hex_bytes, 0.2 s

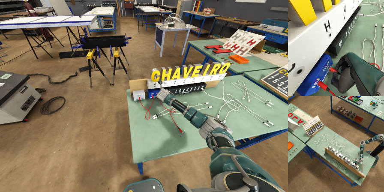R 126 625 581, -45 77 45, 88 30 37, 1, tips 18 34 106, 19 55 109, 6 45 64, -10 43 58, -21 41 52. Base. Head -11 46. Camera 668, 0 72 70, 100 0 0

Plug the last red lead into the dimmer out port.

81A80C80C800800800FFF8008008008008008008008008008008008007FA80080D800800800800800
